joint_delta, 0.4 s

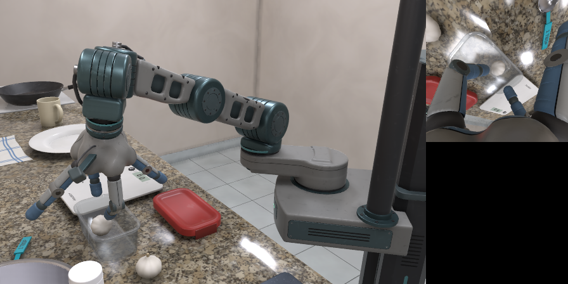R joints 1 -59 59 18 -47 112 147, 492 400 88, 21 -17 -96, 70 -67 27, 46, tips 0 -32 158, 124 0 139, 0 33 157, -124 0 139. Torso joints 539. Camera 161 985 452, 18 -92 -36, -98 -20 0

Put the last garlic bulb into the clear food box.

R628384398625547329458499t500500500i500500500m500500500r500500500
